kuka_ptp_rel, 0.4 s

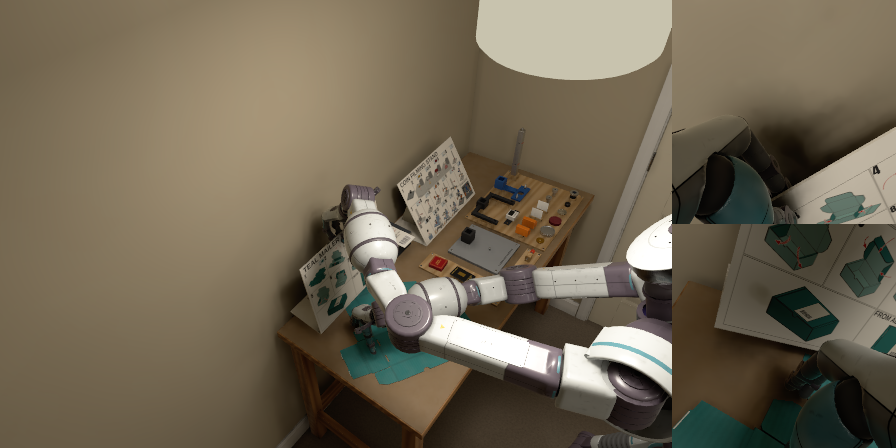R joints 74 -6 -68 62 15 -84 82, 800 237 14, -2 8 -100, 94 -34 -5, 119, tips 22 -13 151, 30 129 154, 6 130 154. L joints 106 23 -77 59 59 -74 45, 980 138 309, -7 -1 -100, -99 -15 7, 0, tips 21 -47 152, 29 -63 155, 5 -65 154. Torso joints 511. Base. Camera 35 973 1493, 56 -49 -66, -71 -70 -8

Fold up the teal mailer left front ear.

R: PTP_REL {A1 2.46, A2 2.02, A3 -7.34, A4 4.77, A5 5.49, A6 -0.31, A7 4.46}
R: GRIP(111.7)
R: SET_middle({middle_x -0.9, middle_y -0.8, middle_z 1.3})
L: PTP_REL {A1 0.03, A2 0.08, A3 0.02, A4 0.14, A5 -0.01, A6 -0.03, A7 0.05}
L: SET_middle({middle_x 0.9, middle_y 1.0, middle_z -0.7})
